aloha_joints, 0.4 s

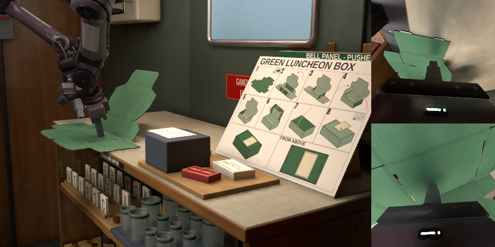R joints 70 30 -111 98 -37 -27 154, 452 -24 867, 28 28 -92, 12 94 32, 0. L joints 78 55 -115 89 -38 18 43, 465 209 891, 1 -49 -87, 99 11 -5, 0. Torso joints 856. Base. Camera -56 -1397 1161, 51 84 -18, 86 -52 0
[1.358, 0.957, -1.999, 1.558, -0.667, 0.307, 0.743, 0.00, 1.228, 0.527, -1.936, 1.704, -0.637, -0.476, 2.696, 0.00, 0.856, 0.000, 0.000, 0.000]

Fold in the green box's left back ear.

[1.257, 0.847, -1.882, 1.260, -0.689, 0.531, 1.088, 0.00, 1.219, 0.524, -1.943, 1.691, -0.625, -0.475, 2.685, 0.00, 0.856, 0.000, 0.000, 0.000]
